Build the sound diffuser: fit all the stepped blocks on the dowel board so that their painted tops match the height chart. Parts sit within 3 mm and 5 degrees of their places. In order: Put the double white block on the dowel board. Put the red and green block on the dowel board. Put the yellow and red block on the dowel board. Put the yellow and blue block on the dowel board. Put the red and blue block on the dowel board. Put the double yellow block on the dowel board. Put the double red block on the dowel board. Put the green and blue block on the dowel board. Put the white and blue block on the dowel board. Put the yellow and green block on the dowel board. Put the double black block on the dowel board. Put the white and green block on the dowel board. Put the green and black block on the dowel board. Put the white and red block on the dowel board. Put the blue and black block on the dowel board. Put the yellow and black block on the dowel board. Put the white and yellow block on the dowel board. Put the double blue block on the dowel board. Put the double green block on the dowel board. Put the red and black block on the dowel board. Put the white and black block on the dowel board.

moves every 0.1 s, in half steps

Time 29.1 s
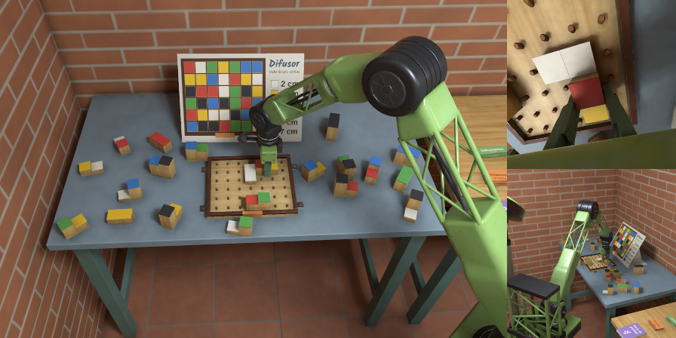C548 R511765484500600500496500600042e572624424

hold
hold
hold
R500478500
R502452499502498499503
R516428497502492499500
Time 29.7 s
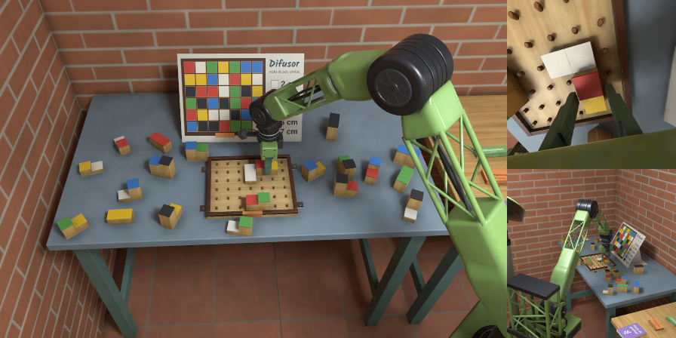C548 R511758484500600501494499600045e574622422

R535422497500486500504
R573442496498470501500
R602470495500456500500
R606480495500456500500
R597478494499460498500
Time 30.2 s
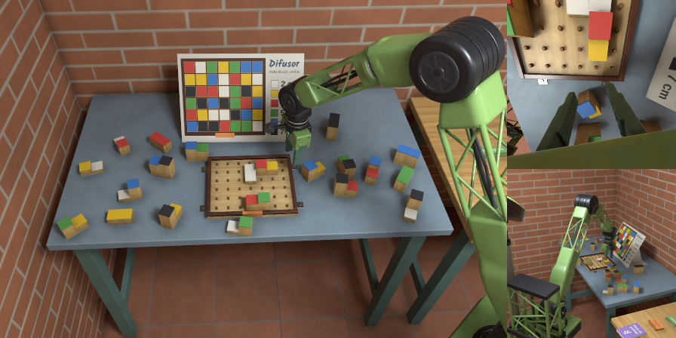C548 R533746482499600500463499593049e590610416

R587492495499464498500
R575512496499468498500
R546526497499480498500
R519530500500492500500
R504522501
